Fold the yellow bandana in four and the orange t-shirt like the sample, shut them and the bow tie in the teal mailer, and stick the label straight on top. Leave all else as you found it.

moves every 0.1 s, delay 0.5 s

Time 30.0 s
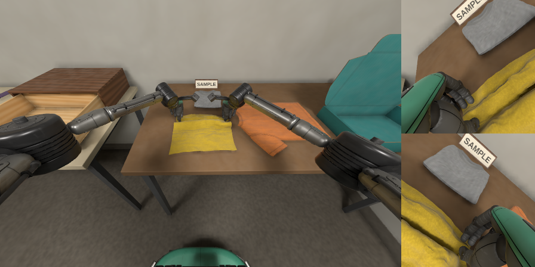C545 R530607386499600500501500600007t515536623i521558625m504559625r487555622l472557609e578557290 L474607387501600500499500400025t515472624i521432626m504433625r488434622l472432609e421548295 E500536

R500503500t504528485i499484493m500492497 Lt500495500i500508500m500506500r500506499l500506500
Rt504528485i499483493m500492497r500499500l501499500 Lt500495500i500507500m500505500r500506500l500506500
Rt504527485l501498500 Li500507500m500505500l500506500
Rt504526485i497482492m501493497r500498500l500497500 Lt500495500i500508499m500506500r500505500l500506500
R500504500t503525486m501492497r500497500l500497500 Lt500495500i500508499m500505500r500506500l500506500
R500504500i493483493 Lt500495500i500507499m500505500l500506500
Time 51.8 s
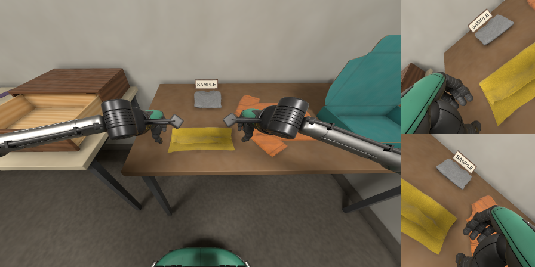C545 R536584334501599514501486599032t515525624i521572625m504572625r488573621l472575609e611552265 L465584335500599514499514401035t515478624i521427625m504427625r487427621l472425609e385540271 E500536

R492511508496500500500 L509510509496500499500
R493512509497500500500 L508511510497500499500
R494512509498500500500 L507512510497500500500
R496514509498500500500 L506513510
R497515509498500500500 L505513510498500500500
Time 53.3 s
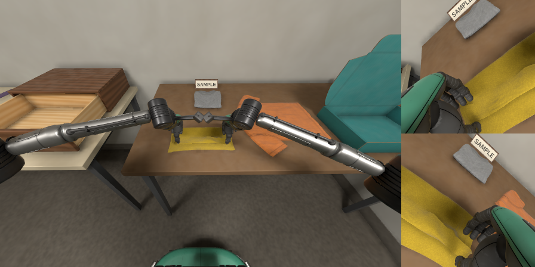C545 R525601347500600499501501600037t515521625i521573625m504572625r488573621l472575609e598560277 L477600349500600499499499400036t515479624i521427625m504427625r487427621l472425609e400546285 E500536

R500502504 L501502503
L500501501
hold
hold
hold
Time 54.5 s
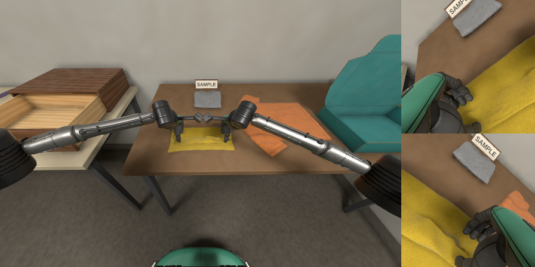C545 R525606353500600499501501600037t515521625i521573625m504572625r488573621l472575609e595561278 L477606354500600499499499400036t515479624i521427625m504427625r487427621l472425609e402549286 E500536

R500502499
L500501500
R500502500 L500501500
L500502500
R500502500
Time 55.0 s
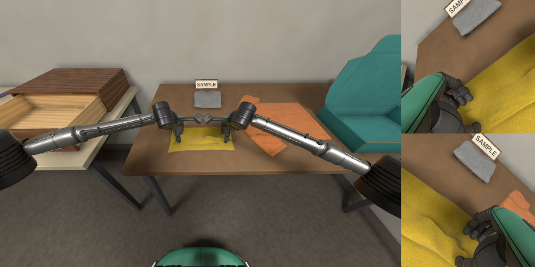C545 R526607353500600499501501600037t515521625i521573625m504572625r488573621l472575609e595562278 L477607354500600499499499400036t515479624i521427625m504427625r487427621l472425609e403549286 E500536

L500502500
R500502500
Rt501500500
hold
Rt501501500
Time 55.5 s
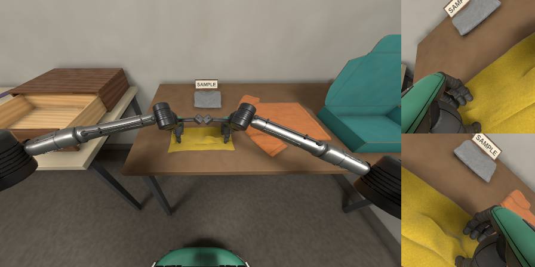C545 R526607353500600499501501600037t515521625i521573625m504572625r488573621l472575609e595562278 L477607354500600499499499400036t515479624i521428625m504427625r487427621l472425609e403549286 E500536

hold
Rt501497500i500503500m500503500r500503500l500503500 L500501499t500503500i500497500m500497500r500497500l500497500
R500502498t501491500i499510500m500509501r500509500l500508500 L500501498t500510500i500490500m500490500r500491500l501493500
R500502497499500500500t501483499i499518499m500514500r500514500l500513500 L500501497t500517500i500482500m500485500r500486500l500486500
R500501496t501478499i499521499m500516500r500514500l501511500 L500501496t500524499i500475499m500481500r500484500l500485498
R500501497t500480499i500518499m500515500 L500501496t500516500i500476498m500482500r500487500l500488498
R500501497t499495500i500506500m500512500l501503499 L500501496t500506500i500483497m500486499l500494498
R500501497499500500500t499503500i501496500l500502499 L500501496i500501500m500490499
R500501497t500506501i501493501 L500501495i500508501
R501501497 L500500496i500509502m499498500
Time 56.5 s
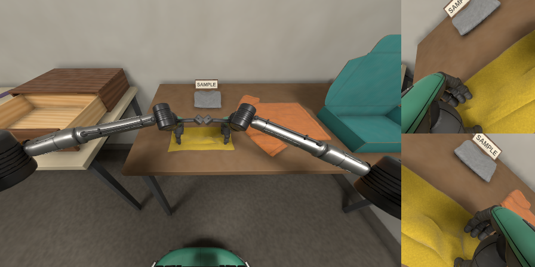C545 R525608353500600499501501600050t516515624i521581625m504578625r488581622l472584610e595562278 L477607354500600499499499400053t515487624i521420625m504419625r487419622l473417610e402550286 E500536

R501501496499500500500m501501501 L500500496t500499500m499501501
R501501496t500501500m501499501 L500501496m499504501
R500501496498500500500m500497501 L500501495m500505501
R500502496m500495501 L500501495i500501500m500506501
Rm500494501 Lm501506501
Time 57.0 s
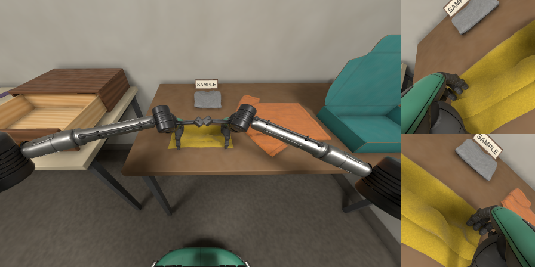C545 R525608351500600498501502600076t515502624i521592625m504594624r488590621l473589609e595562277 L477608351500600499499499400086t515501624i521402624m504399624r487406622l472405607e401550285 E500536

Rm500493501 Lm501506501
R500502499m500493501 Lm501506501
Rm500494500 Lm500506501
Rm500494500
hold
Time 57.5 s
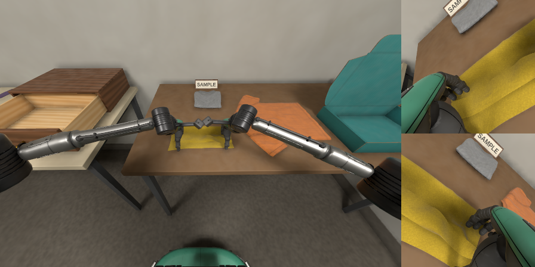C545 R525607349500600498501502600074t515504624i521590625m504596625r488590621l473588609e596562277 L477607349500600500499500400082t515500624i521406625m503401625r487406622l472405607e401550284 E500536

hold
R500501498 L500501499m500503500
R500500497 L500500497498500499500
R500499496m500499501 L500499496
R500498495499501501500 L500499496498500500500
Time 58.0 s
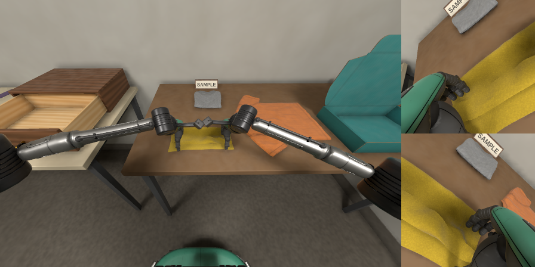C545 R525607349500600498501502600070t515504624i521590626m504589625r488590621l473588609e596562277 L477607349500600500499500400079t515500624i521406625m504406626r487406622l472405607e401550284 E500536

R501499494m500501500 L501499495m500501500
R501499494 L501499494m500500499
R501499493 L500499493m500499500
R500499493m500501500 L500499493m500498500
R501500492 L500500493m500498500
R501500492m500501500 L500500492
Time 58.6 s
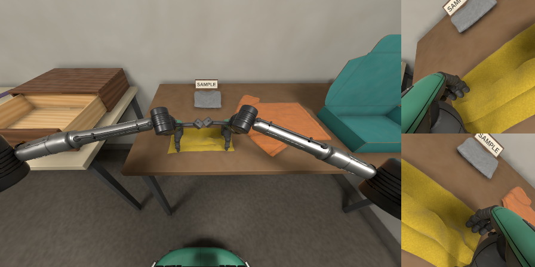C545 R525607347500600497501503600070t515504624i521590626m504587626r488590621l473588609e597562276 L477607348500600498499498400078t515500624i521406625m504408626r487406622l472405607e400550284 E500536

R501500492m500501500 L500500491m500499500
R500499492 L500500491
R501500491 L500500492
R501500492 L500499492
R501500492 L500499492
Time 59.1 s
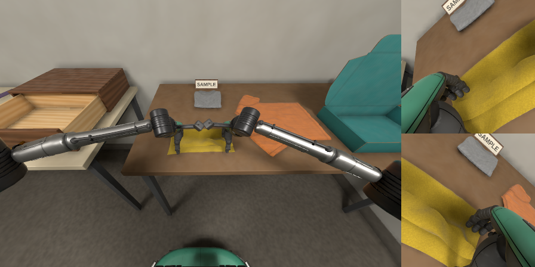C545 R526607344499600497501503600070t515504624i521590626m504589626r488590621l473588609e598562275 L477607345500600498499498400078t515500624i521406625m504407625r487406622l472405607e399550283 E500536

R501499493 L500500493
R501500494 L500500494
R501500495 L500500495
hold
L500500499
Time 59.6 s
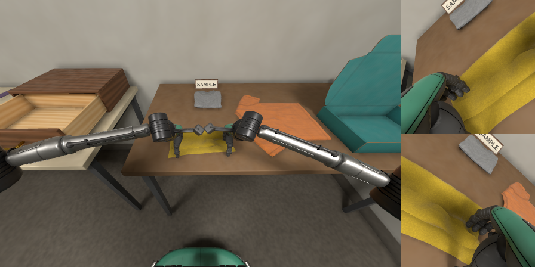C545 R526607340499600497501503600071t515504624i521590626m504590626r488590621l473588609e600563273 L477607340500600498499498400079t515500624i521406625m504406625r487406622l472405607e398550282 E500536

hold
hold
R500498501t500502500i500499500m500498500r500498500l499501500 L500498501t500499500i500502500m500502500r500502500l500501500
R500496501t500508500i500493500m500493500r500495500l499498500 L499496502t500493500i500508500m500507500r500507500l501506502
R501495502501499500500t500505500i500489500m500490500r500495500 L498495503t500488500i500513500m500512500r500512500l500509502
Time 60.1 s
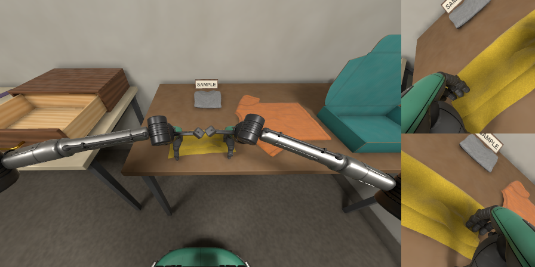C545 R527607337499600497502503600071t515504624i521590626m504590626r488590621l473588609e601563271 L477607338500600498499498400079t515500624i521406625m504406625r487406622l472405607e397551281 E500536

R501495502t500505500i500496500m500495500r500495500l500497500 L498494504501500500500t500489500i500512500m500512500r500512500l500510502
R502495503501500499500t500504500i500495500m500496500r500495500l500496500 L498494505t500496500i500505500m500505500r500505500
R502495504501500499500t500504500r500495500 L497494505t500497500i500503500m500504500r500503500l500504500
R502496505i500498500r500493500l500494500 L496496506501500500500t500501500i501500500m500501500r500502500l500503500
R502496505501499500500t500512499i500493499m500495499r500493500l500493500 L496497506t500493500i500504500m500503500r500506500l500506500
R503497504t500502500i500498500m500499500r500498500l500499500 L496499506t500499500i500501500m500501500r500501500l500501500
R503499504501500500500t500499500i500501500r500503500l500503500 L496499506t500495500i500503500m500502500r500502500l500502500
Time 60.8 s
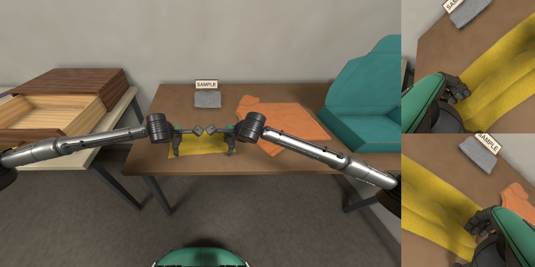C545 R527605338499600497501503600057t515510624i521581626m504581626r488585621l472586610e602562272 L476605339500600498499498400058t515490625i521418625m504417625r487417622l472414609e396550281 E500536

R503500505m500502500 L496500505501500500500t500500499i500499500m500500499r500497500l500497500
R503501505501500500500 L496501505t500500499m500499500r500498500
R502500504 L496502504t500501500m500499500
R502501502 L496501503e498496500
L498500502
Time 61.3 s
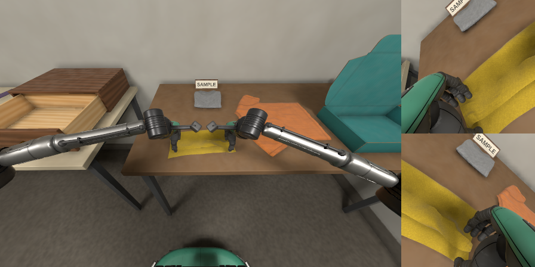C545 R528603340500600499500501600042t515519624i521576625m504577625r488576621l472578610e602561272 L474603342500600499499499400049t515486625i521422625m504421625r487423622l472421609e396549281 E500536

hold
hold
hold
R499502500 L501502499
R499504500 L501504499
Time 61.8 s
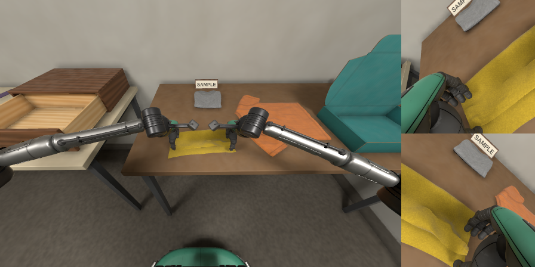C545 R529604342500600500500500600050t515514624i521579625m504579625r488580621l472582610e602561272 L472604344500600500499500400050t515486624i521421625m504420625r487420622l472418609e395549280 E500536

R499505499500501500500 L501505499
R499505499 L501504500
hold
hold
hold
Rt500504500i500497500m500497500r500497500l500499499 Lt500497500i500503500m500503500r500503500l500502500
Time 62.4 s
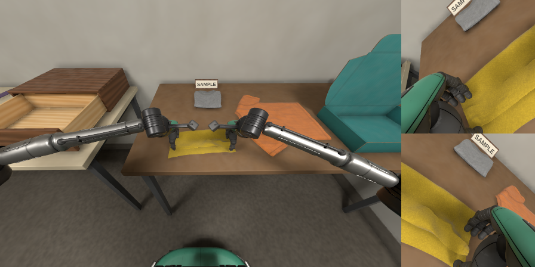C545 R529604342500600500500500600050t515514624i521579625m504579625r488580621l472582610e602562272 L473604344500600500499500400050t515486624i521421625m504420625r487420622l472418609e395548281 E500536

Rt500506500i500495500m500495500r500495500l500497499 Lt500495500i500505500m500505500r500505500l500504500
Rl500497500 L500500500t500495500i500505500m500505500r500505500
Rt500505500i500495500m500495500r500495500l500494500 Lt500495500i500505500m500505500r500505500l500504500
Rt500504500i500495500m500495500r500495500l500494500 Lt500496500i500505500m500505500r500505500l500504500
Rt500504500i500495500m500495500r500495500 Lt500496500i500505500m500505500r500505500l500504500
Rt500504500i500495500m500495500r500495500l500495500 Lt500496500i500505500m500505500r500505500l500504500
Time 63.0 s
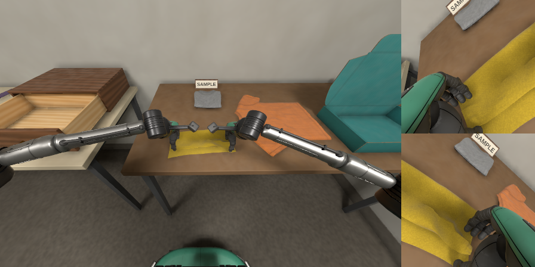C545 R529606342500600500501500600047t515516624i521578625m504578625r488579621l473581609e601562272 L473606344500600500499500400047t515485624i521422625m504422625r487421622l472419609e396549281 E500536

Rt500504500i500495500m500495500r500495500l500495500 Lt500496500i500505500m500505500r500505500l500505500
Rt499504500i500495500m500495500r500495500l500495500 Lt500496500i500505500m500505500r500505500l500505500
Rt499504500i500495500m500495500r500495500l500495500 Lt500495500i500505500m500505500r500505500l500505500
Rt500504500i500495500m500495500r500495500l500495500 Lt500495500i500505500m500505500r500505500l501505500
Rt500505500i500495500m500495500r500495500l500495500 Lt500495500i500505500m500505500r500505500l501506500
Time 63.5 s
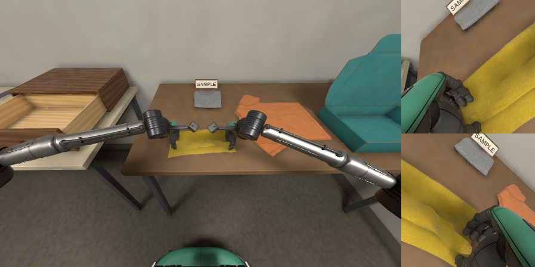C545 R529606342500600500501500600032t516523624i521570625m504570625r488571621l472573609e601562272 L473606344500600500499500400033t515478624i521430625m504430625r487429622l472426609e396549281 E500536

Rt500505500i500495500m500495500r500495500l500495500 Lt500495500i500505500m500505500r500505500l500506500
Rt500505500i500494500m500495500r500495500l500495500 Lt500495500i500505500m500505500r500505500l500505500
Rt500505500i500494500m500495500r500495500l500495500 Lt500495500i500505500m500505500r500505500l500506500
Rt500505500i500494500m500495500r500495500l500495500 Lt500495500i500505500m500505500r500505500l500506500
Rt500505500i500494500m500495500r500495500l500495500 Lt499495500i500506500m500505500r500505500l500506500
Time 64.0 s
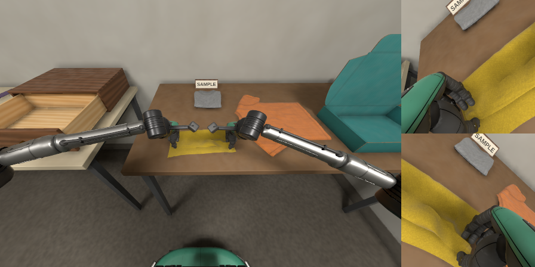C545 R529606342500600500501500600019t515528624i521563626m504562625r488563622l472565609e601562272 L473606344500600500499500400018t515471625i521438625m504437625r487437622l472433609e396549281 E500536

Rt500505500i500494500m500495500r500495500l500495500 Lt499494500i500506500m500506500r500506500l500506500
Rt500505500i500493499m500495500r500495500l501495500 Lt500494500i500506499m500506500r500506500l500506500
Rt500505500m500495500r500495500l501495500 Lt500494500i500505499m500506500r500506500l500506500
Rt500507500m500495500r500495500l501495500 Lt500493500i500504499
Ri499498499m500498499 Lt500493499
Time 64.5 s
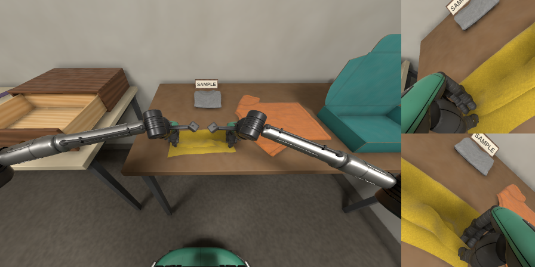C545 R529606342500600500501500600004t515536625i521554626m504555625r488556622l472558609e601562272 L473606344500600500499500400005t516465625i521445626m504444626r487445622l472442610e396549281 E500536

Rt502519493i498490496m500495497l500498500 Lt501489496i499506498m500503498
Rt504533484i497482492m501491494 Lt503473489i498515494m501508496
Rt506544476i497475487m501486492 Lt505461480i497522489m501511493
Rm501486493 Lt506458477i497524487m501512493
Rt505540478
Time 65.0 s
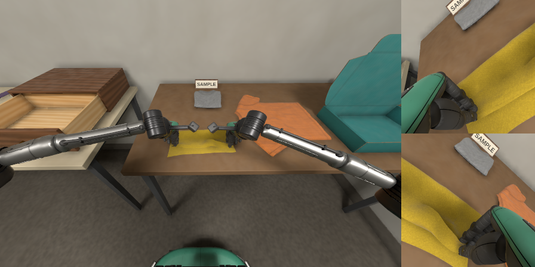C545 R529606342500600500501500600000t515538626i522551626m504549627r488548622l473550609e601562272 L473606344500600500499500400000t514460626i521450626m504452626r487453622l472451610e396549281 E500536

hold
Lt506463479i496524488
hold
hold
hold
